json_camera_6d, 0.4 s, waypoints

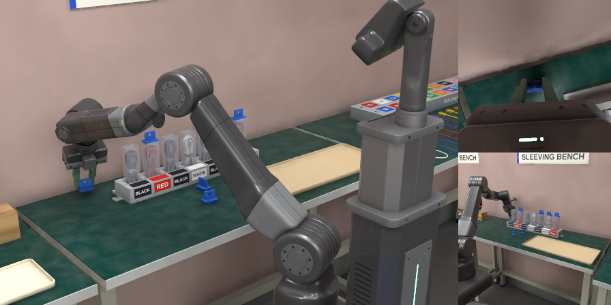R -402 80 1798, -16 78 61, 87 -18 45, 31. Base. Camera 739, -1 -94 -35
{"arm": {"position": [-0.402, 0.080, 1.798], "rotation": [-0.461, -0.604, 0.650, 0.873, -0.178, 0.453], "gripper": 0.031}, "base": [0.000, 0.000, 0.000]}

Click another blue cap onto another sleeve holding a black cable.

{"arm": {"position": [-0.336, -0.039, 1.750], "rotation": [-0.572, -0.604, 0.554, 0.786, -0.210, 0.582], "gripper": 0.021}, "base": [0.000, 0.000, 0.000]}
